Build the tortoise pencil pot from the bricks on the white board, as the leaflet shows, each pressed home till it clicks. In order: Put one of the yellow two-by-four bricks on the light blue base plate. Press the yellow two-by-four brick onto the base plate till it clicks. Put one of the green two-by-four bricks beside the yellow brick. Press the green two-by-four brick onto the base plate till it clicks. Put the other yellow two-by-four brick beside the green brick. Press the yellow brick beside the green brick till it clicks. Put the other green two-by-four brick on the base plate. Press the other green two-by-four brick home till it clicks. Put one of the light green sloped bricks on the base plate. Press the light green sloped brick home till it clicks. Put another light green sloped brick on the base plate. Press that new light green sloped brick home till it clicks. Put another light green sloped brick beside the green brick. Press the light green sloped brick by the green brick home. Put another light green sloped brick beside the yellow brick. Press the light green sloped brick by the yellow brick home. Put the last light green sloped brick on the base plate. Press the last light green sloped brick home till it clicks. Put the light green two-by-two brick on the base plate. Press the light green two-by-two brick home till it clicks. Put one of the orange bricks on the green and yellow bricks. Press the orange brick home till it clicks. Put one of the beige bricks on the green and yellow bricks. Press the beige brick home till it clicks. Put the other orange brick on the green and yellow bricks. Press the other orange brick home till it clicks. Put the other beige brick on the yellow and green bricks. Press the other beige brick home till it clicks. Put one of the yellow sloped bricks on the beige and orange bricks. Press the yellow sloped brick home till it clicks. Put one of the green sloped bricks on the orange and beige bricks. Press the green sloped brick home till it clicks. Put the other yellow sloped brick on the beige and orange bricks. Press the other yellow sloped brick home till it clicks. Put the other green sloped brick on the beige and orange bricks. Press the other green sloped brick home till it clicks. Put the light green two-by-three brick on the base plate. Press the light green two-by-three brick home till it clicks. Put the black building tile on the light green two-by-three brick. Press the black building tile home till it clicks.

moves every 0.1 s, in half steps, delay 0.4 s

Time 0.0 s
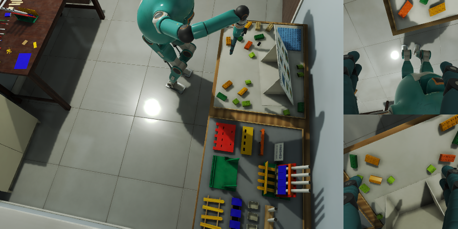C565 R567813502499600499547501588126t500425646i512574647m488574647e495767486 L558804608500600501452501412126t500575645i512426647m488426647e574764679

hold
R500492500 L500492500e511508492
R498474500500500498500e503498495 L498476500500500498500e526514482
R498454502e505492493 L498460502e532510473
R498446500e504480499 L498450502500500498500e528500472
R498446500e505470505 L498448500e522494470
R500458500e505474507 L500456500e518494473
R502474500e503476506 L502470500502500502500e513496480
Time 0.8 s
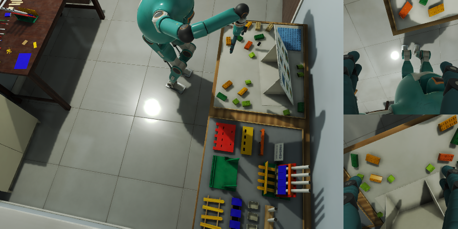C565 R566809502500600499547501588126t500425646i512574647m488574647e495767486 L557800608501600500452501412126t500575645i512426647m488426647e576765677

R504498497500500502500e507496503 L506492497e512508486
R504510497e508510499 L504504497500500502500
hold
L500496500500500500500
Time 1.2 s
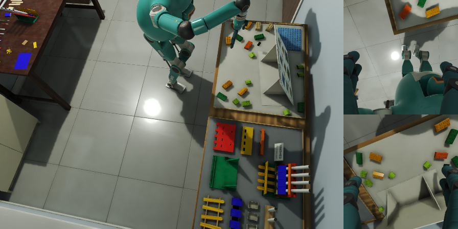C565 R566798502500600499547500588126t500425646i512574647m488574647e496761487 L557789609501600500453500412126t500575645i512426647m488426647e581765671

R498496502
R498498500 L500500500t500497500i500503500m500503500
R484504488 L508512489t500489500i500511500m500511500e500500500
R462510473 L521528477t500488500i500512500m500512500e500500500
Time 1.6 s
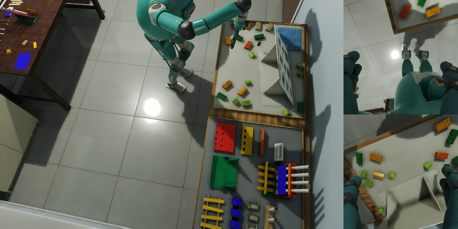C565 R567799502499600500547501588126t500425646i512574647m488574647e497761487 L558789608500600500453500412126t500575645i512426647m488426647e583766670

R432522451 L536546458t500489500i500511500m500511500e499496494
R408528437 L548558444t500492500i500511500m500511500e501494490
R393544431 L558570439500498498500t500494500i500511500m500511500e509508476
R385552430 L561572436t500495500i500511500m500511500e513524464
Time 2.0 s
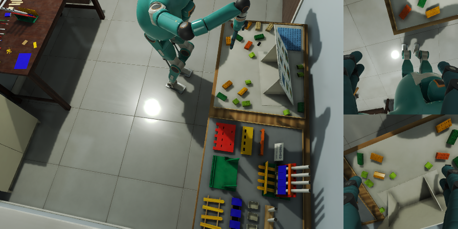C565 R564800500499600499547501588126t500425646i512574647m488574647e496762486 L559792607500600501452501412118t500568646i512433647m488433647e583766669

R383560432 L561574434498498500500t500494500i500511500m500511500e519540453
R383566436 L559576435t500493500i500511500m500511500e519546451
R386572440 L559576437498498498500t500492500i500511500m500511500e515542449
R389578444 L559574437t500492500i500511500m500511500e511538450
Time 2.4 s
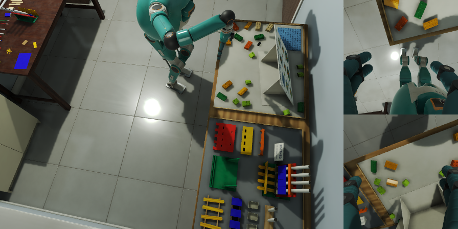C565 R544807487500600499547501588126t500425646i512574647m488574647e476765475 L570805595500600501453501412094t500558646i512446647m488446647e583766666

R391586447 L559576437500498498500t500491500i500511500m500511500e508540448
R396590451 L557574437t500491500i500505500m500505500
R398596454 L554572441t500491500i500504500m500504500
R399598456 L547564451498498498500t500490500
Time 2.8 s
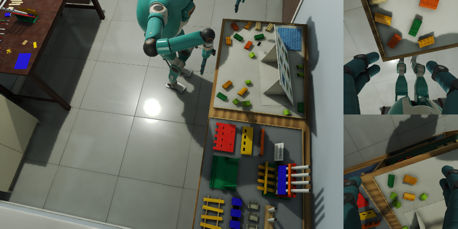C565 R519822474500600499547501588126t500425646i512574647m488574647e448770470 L583821582500600501454500411074t500550646i512459647m488459647e587775656

R401602462 L535550462t500495499i500507499m500507499
R404606468 L522534474i500501500m500501500
R407612473 L512518486t500495499i500504499m500504499
R408616477498502500500e481504509 Lt500497500i500498500m500498500
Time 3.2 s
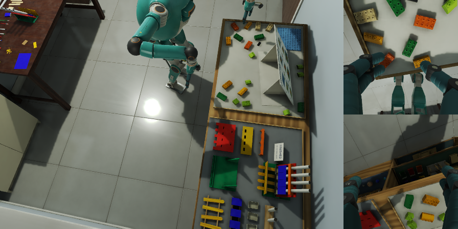C565 R497842464499600500547500588126t500425646i512574647m488574647e426770474 L594836569500600501455501411056t500540646i512466647m488466647e588783644

R413616485 L500500498
R418618492
R419624502
R422624507
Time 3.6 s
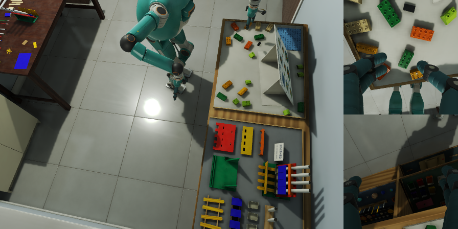C565 R476866457499600500547500588126t500425646i512574647m488574647e417769479 L599843564500600500456500410047t500534645i512470646m488470646e588787638

R426626517
R433626522
R442620529498500500500
R450610532
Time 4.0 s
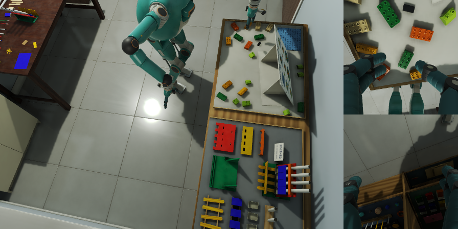C565 R458892457499600500547500588126t500425646i512574647m488574647e418772477 L598843564500600500456500410047t500533645i512468646m488468646e588788638

R457600537
R463594540
R468590541
R470594545
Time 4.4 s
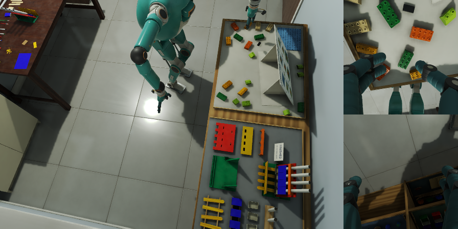C565 R443918462499600500547501588126t500425646i512574647m488574647e427785471 L598843564500600500456500410047t500533645i512468646m488468646e588788638

R470606555500500500500
R472616567e450620548
R477620576e440628570
R482620582e442628587
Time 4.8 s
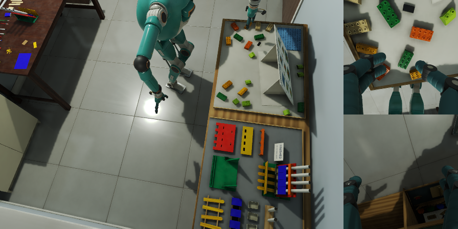C565 R436939471499600500547501588126t500425646i512574647m488574647e428803470 L598843564500600500456500410047t500533645i512468646m488468646e588788638

R490614582e456620600
R496604581
R503586572
R507568560
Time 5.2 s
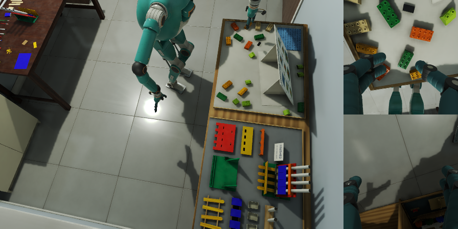C565 R431964486499600500547500588126t500425646i512574647m488574647e418829480 L598843564500600500456500410047t500533645i512468646m488468646e588788638

R507550546
R506532529e504532540
R504516514
hold
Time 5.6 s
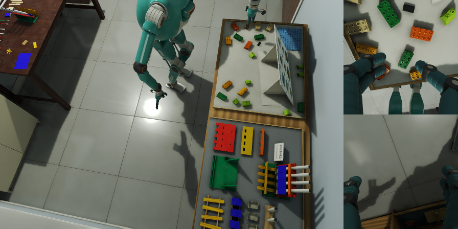C565 R430984502499600500547500588126t500425646i512574647m488574647e414851499 L598843564500600500456500410047t500533645i512468646m488468646e588788638

hold
hold
hold
hold
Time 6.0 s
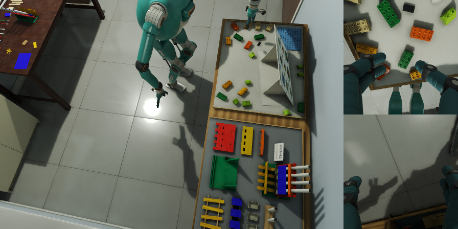C565 R430990508499600500547501588126t500425646i512574647m488574647e415859507 L598843564500600500456500410047t500533645i512468646m488468646e588788638

B500502495
B500506486
B500511474
B499516462
B499520451
L500500502 B500524442
B500528435
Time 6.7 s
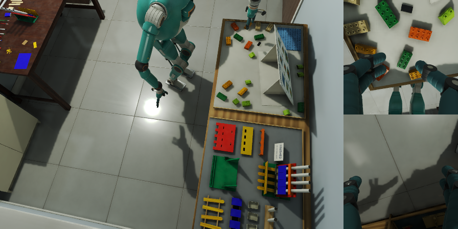C565 R429991509499600500549501587126t500425646i512574647m488574647e414859509 L598843562500600500454500411047t500533645i512468646m488468646e589788637

B500530429
B500532424
B500532421
B501532421
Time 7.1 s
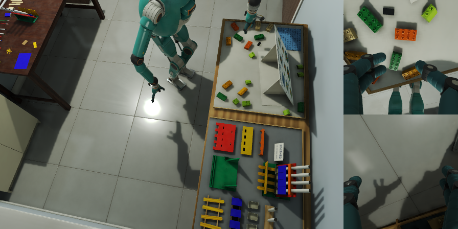C565 R420990522499600500560501580126t500425646i512574647m488574647e405859524 L594843552500600500442500418047t500533645i512468646m488468646e596788627

B501532423
B500531427
B500528433
R500500500 B500525439
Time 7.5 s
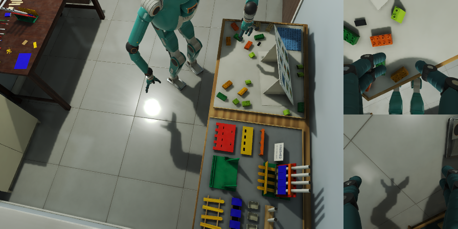C565 R409990546499600500576501565126t500425646i512574647m488574647e394859551 L586843536500600500426500433047t500533645i512468646m488468646e604788609

B500522448
B499518457
B499513469
B500508480
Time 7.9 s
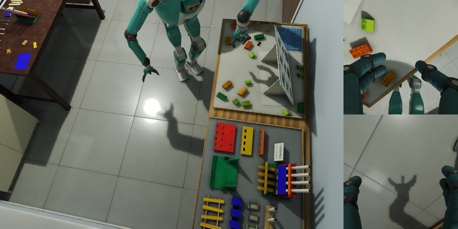C565 R404990571499600500589501546126t500425646i512574647m488574647e391859579 L574843523500600500413500451047t500533645i512468646m488468646e607788590

hold
hold
hold
hold
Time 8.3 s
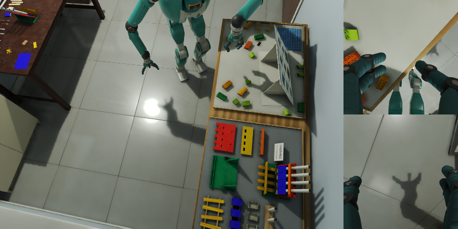C565 R403990586499600500594501534126t500425646i512574647m488574647e391859597 L566843516500600500407500463047t500533645i512468646m488468646e608788578

hold
hold
hold
L510476499498498500500
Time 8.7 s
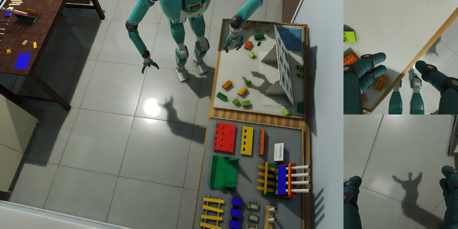C565 R403990587499600500594501533126t500425646i512574647m488574647e392859598 L564843515500600500407500464047t500533645i512468646m488468646e608788577

L524450498494498503500
L542424496489496506500
L554412496485492506500
L568404494479490507500
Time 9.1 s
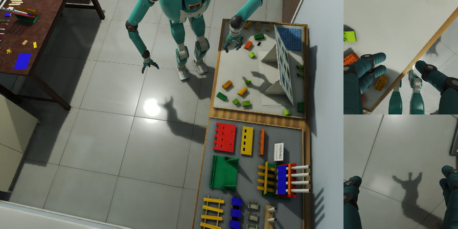C565 R403990588499600500594501533126t500425646i512574647m488574647e392859598 L565843515500600500407500464047t500533645i512468646m488468646e608788577

L576408493477490509500
L584414492475488510500
L590422493475488508500
L596430492473488506500
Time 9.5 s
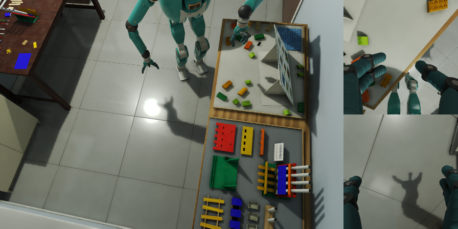C565 R403990587499600500594501533126t500425646i512574647m488574647e392859598 L574826514497599490408493460047t500533645i512468646m488468646e613781582

L600436489470486504500
L603444489468486505500
L607452488468486505500
L610460490470488502500
